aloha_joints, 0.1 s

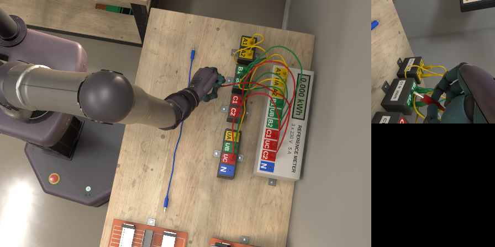R joints 3 50 12 117 -60 -46 -41, 511 205 134, 64 21 -74, -12 98 17, 0, tips 18 37 105, 19 56 108, 7 45 63, -10 42 56, -22 42 51. Torso joints 794. Base. Camera 540 -175 1435, -7 19 -98, 96 28 -2
[0.051, 0.873, 0.217, 2.050, -1.053, -0.804, -0.715, 0.00, 0.018, 0.037, 0.105, 0.019, 0.056, 0.108, 0.007, 0.045, 0.063, -0.010, 0.042, 0.056, -0.022, 0.042, 0.051, 0.794, 0.000, 0.000, 0.000]

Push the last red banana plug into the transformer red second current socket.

[0.118, 0.980, 0.154, 1.916, -1.229, -1.047, -0.984, 0.00, 0.021, 0.061, 0.088, 0.025, 0.032, 0.088, 0.007, 0.045, 0.063, -0.010, 0.043, 0.056, -0.022, 0.042, 0.051, 0.794, 0.000, 0.000, 0.000]
